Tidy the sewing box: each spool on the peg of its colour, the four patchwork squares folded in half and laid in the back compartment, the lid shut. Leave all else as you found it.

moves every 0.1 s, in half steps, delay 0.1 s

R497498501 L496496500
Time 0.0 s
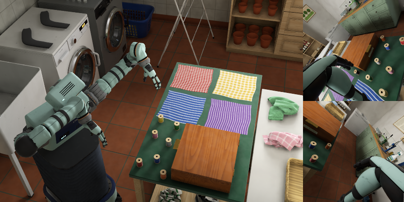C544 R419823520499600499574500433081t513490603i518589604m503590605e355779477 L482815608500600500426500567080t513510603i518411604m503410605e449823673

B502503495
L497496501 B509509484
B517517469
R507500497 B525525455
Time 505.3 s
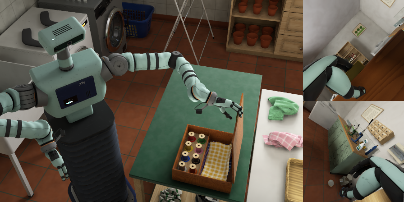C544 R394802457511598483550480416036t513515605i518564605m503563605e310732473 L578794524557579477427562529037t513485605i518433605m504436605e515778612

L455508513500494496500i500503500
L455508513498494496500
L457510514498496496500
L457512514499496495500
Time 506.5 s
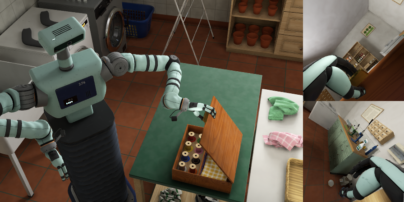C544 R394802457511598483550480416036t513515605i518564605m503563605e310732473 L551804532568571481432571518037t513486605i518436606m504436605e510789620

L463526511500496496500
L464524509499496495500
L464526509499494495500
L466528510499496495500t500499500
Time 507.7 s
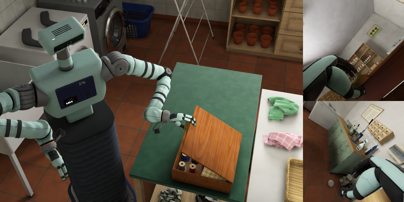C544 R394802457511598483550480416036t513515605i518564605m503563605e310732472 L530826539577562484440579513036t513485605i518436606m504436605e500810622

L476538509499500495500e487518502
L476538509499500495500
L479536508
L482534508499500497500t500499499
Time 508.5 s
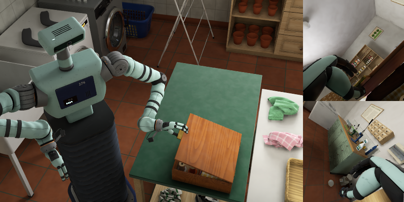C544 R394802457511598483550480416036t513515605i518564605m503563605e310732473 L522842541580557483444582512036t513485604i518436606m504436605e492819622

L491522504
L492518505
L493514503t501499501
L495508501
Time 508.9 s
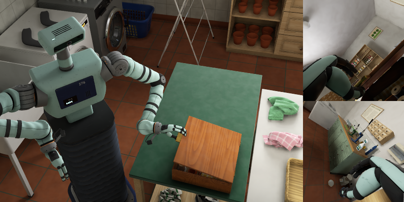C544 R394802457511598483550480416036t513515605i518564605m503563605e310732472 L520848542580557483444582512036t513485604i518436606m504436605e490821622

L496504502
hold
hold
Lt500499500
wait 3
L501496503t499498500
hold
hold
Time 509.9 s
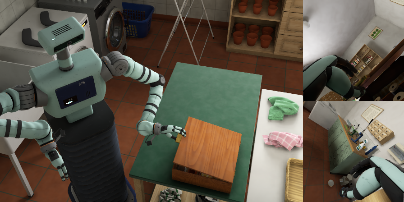C544 R394802457511598483550480416036t513515605i518564605m503563605e310732472 L520849542580557483444582512036t513485605i518436606m504436605e490822622

Lt499498499
L496500502
L495504501
L492506502500502500500
L493506503
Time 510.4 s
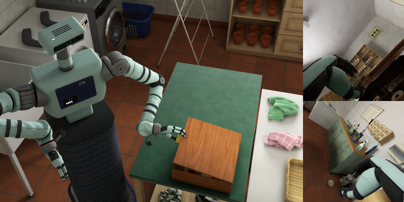C544 R394802457511598483550480416036t513515605i518564605m503563605e310732472 L519850542580557483444582512035t512484604i518436606m504436605e489822622

L495506504
L493508503t501500500
L495508501
L496506502
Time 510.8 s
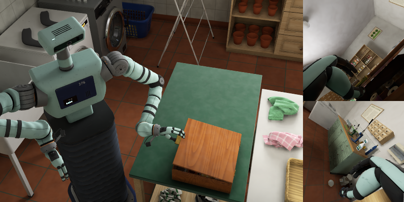C544 R394802457511598483550480416036t513515605i518564605m503563605e310732472 L518853542580557482444582513036t512485604i518436606m504436605e488823622

L496506502
L496508502
L496508502t500500501
L496506502
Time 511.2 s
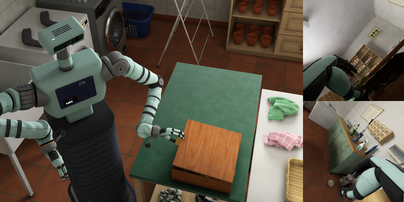C544 R394802457511598483550480416036t513515605i518564605m503563605e310732472 L518855542580557482444582513036t513485604i518436606m504436605e487824621

L496506502
L496508502
L496508502t500498500
L496506502
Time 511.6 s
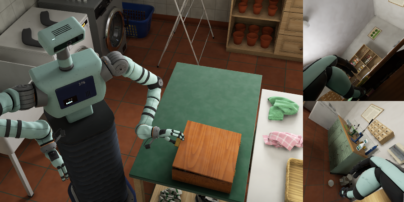C544 R394802457511598483550480416036t513515605i518564605m503563605e310732472 L517857542580557482444582513037t513486605i518436606m504436605e486825621

L496506502
L499508502
L499508502t500498499e503502495
L496506502e503502495
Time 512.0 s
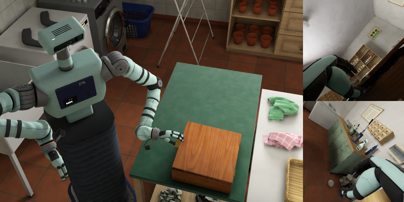C544 R394802457511598483550480416036t513515605i518564605m503563605e310732472 L517860542580557482444582513036t513485605i518436606m504436605e486826621

L498506503
L499506502
L497508501
L497506501
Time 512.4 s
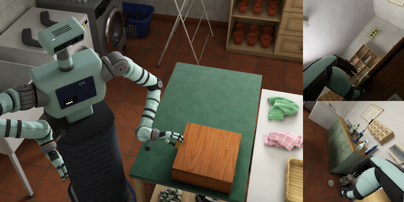C544 R394802457511598483550480416036t513515605i518564605m503563605e310732473 L517862542580557482444582513036t513485604i518436606m504436605e486826620

L499506502
L499506502
L498504503
L498504503t500501500
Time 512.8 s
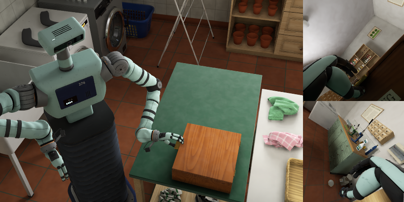C544 R394802457511598483550480416036t513515605i518564605m503563605e310732473 L517864543580557482444582513035t513484604i518436606m504436605e485827619

L499502502
L499500502
L499500502
L499500502
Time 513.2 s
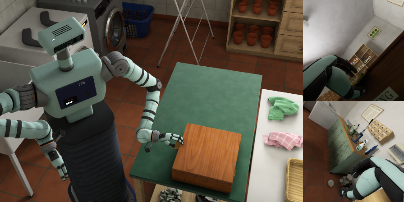C544 R394802457511598483550480416036t513515605i518564605m503563605e310732473 L517865543580557482444582513036t513485604i518436606m504436605e485827619

hold
hold
L492498502
L485498505498498499500
L479498508
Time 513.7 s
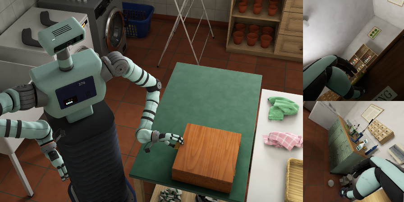C544 R394802457511598483550480416036t513515605i518564605m503563605e310732473 L516866543580557482444582513036t513485604i518436606m504436605e484828619

L474496508
L472494509
L471492510
L471484510
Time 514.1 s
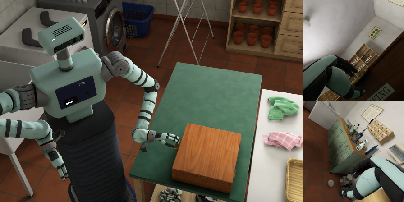C544 R394802457511598483550480416036t513515605i518564605m503563605e310732473 L511866544580557482444582512036t513485604i518436606m504436605e481830621

L473476507e498498508
L479470504501504503500
L486466501503508507500
L488460500504510509500
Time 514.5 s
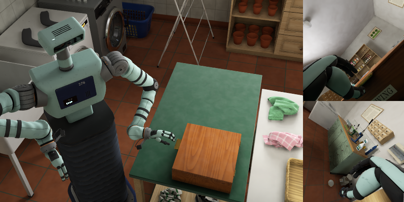C544 R393802457511598483550480416036t513515605i518564605m503563605e310732473 L505861545579558482443581513036t513485604i518436606m504436605e480829623

L487454499503510511500
L488452497503512511500
L489452496503512511500e530470508
L490452494505514512500
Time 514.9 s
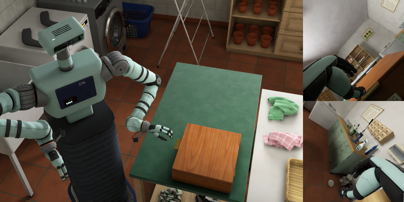C544 R394802457511598483550480416036t513515605i518564605m503563605e310732472 L502852545572565477438576520036t513485604i518436606m504436605e485824627

L491452492505514512500
L491456492503512511500
L491464492504510509500
L494478494501506505500
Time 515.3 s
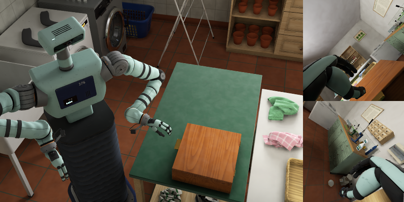C544 R394802457511598483550480416036t513515605i518564605m503563605e310732472 L500842543563572472434569529036t513485604i518436606m504436605e491818628

hold
L499496502
hold
Rt500498500i500502500m500502500 Lt500503501i500498500m500497500
Rt500493500i500508500m500508500 L496496495502504501500t500509501i500492500m500492500
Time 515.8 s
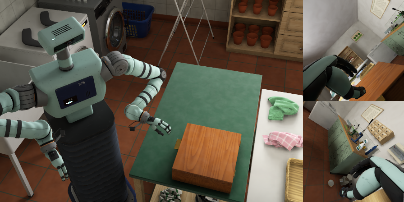C544 R394802457511598483550480416036t513515605i518564605m503563605e310732472 L499840542561574471433567531036t513485604i518436606m504436605e492816628

Rt500487500i500513500m500513500 L492494486502506501500t500514500i500487500m500486500
Rt500483500i500517500m500517500 L490492482502506501500t500517500i500483500m500483500
Rt500482499i500515500m500518500 L489490479501508503500t500518499i500486500m500482500
Rt500486498i500511499m500514499 L487490478502508504500t500513498i500490499m500487499e512498479
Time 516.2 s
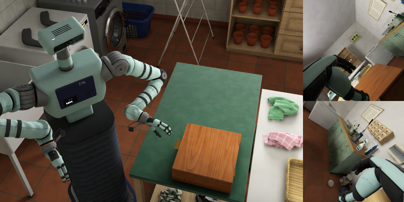C544 R394802457511598483550480416066t512501605i518579606m503578606e310732472 L497839538559575470433566535067t512501605i518421606m504421606e492817626

Ri500507498 L487490478502508504500i500493498
Rm500504500 L488490477501510503500
L488490477501510503500m500499500
L485490477502510504500
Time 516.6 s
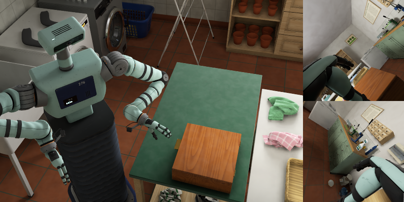C544 R394802457511598483550480416081t512490603i518585605m503590605e310732472 L495838533555577467434564540080t513510603i518412604m504411605e495817621

L485490477502510504500
L488490477502508504500
L487492478502508504500
L487490478501508503500
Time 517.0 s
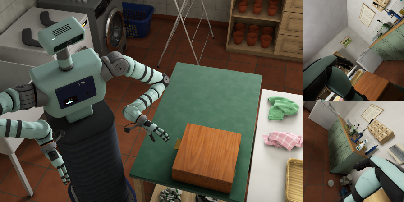C544 R394802457511598483550480416081t512490603i518585605m503590605e310732472 L492836527550579465436561546080t512510603i518411604m504410605e496818617

L488490481501508503500
L490492482501508503500e513494482
L490494485501508503500
L495494492
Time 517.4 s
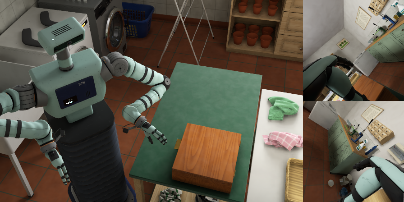C544 R393802457511598483550480416081t512490603i518585605m503590605e310732472 L489835522546581463437559551080t512510603i518411604m504410605e497818613

hold
hold
hold
hold
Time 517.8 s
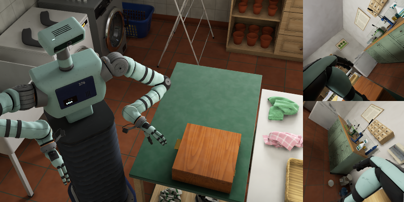C544 R393802457511598483550480416081t512490603i518586605m503590605e310732473 L489835522545581462438559551080t512510603i518411604m504410605e498817612

hold
hold
hold
hold
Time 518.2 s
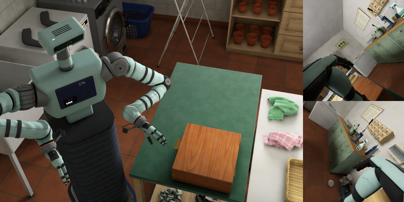C544 R394802457511598483550480416081t512490603i518586605m503590605e310732473 L489835522545581462438559551080t512510603i518411604m504410605e498817612

done
